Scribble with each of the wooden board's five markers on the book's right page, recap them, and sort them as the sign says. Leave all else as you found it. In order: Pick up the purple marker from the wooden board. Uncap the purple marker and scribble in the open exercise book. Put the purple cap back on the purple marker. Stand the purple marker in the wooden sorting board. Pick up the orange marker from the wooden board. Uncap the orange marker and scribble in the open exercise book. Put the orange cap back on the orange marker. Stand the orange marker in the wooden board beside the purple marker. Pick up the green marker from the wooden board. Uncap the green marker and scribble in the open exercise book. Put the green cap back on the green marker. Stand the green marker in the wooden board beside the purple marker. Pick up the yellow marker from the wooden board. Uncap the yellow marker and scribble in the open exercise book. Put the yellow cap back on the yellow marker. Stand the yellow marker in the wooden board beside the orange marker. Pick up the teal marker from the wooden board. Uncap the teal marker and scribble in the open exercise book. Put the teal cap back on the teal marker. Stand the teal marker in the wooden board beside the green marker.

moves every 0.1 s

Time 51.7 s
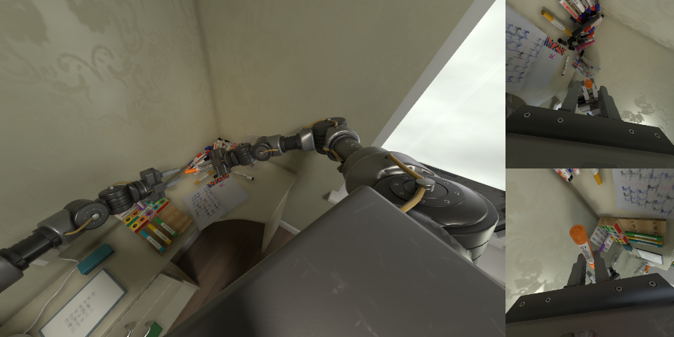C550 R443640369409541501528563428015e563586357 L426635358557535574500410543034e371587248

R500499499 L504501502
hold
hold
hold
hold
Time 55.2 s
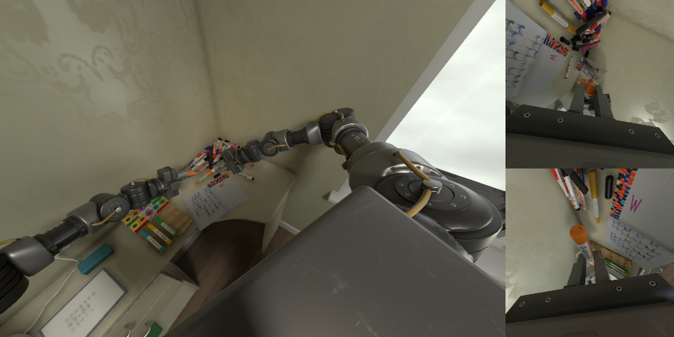C550 R457650377418557505551577462015e567579359 L435642363555541573505411546017e378589257

R504509500518492491500 L502522494493500510500
R503510500517492491500 L501523493493500511500
R503509501517492491500 L501523493493500511500
R503509500518492491500 L501523493493500511500
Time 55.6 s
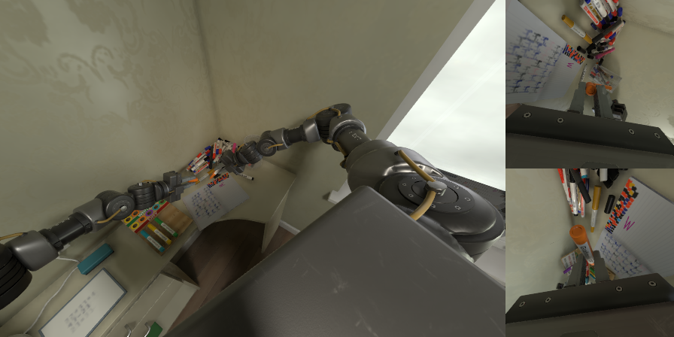C550 R458654377425565510564576486015e564577361 L436651361548555568517418554017e380587260

R504509500518492491500e491493503 L501523494493500511500
R504509501518492491500e490493503 L501523493493500511500
R504509501518492491500e489494503 L501523493492500511500
R503509501518492491500 L501523493492500511500
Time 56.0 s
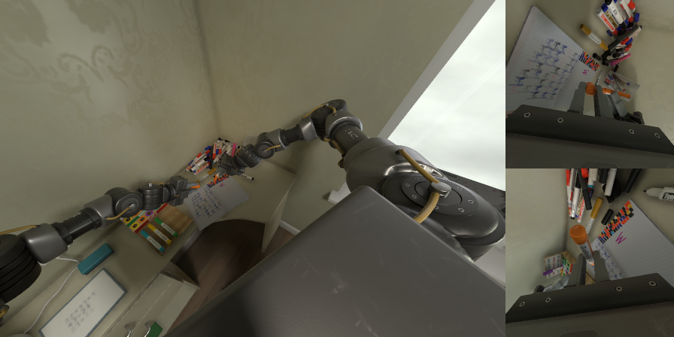C550 R460658378431570519572568512015e561575362 L436660358539567563529426561017e383586264

R503508502518493491500 L501522493493500511500
R503508502518493491500 L501522493493500511500
R503508501518492491500 L501522493493500511500e515496513
R503508501518492491500 L500522493493500511500e517497515
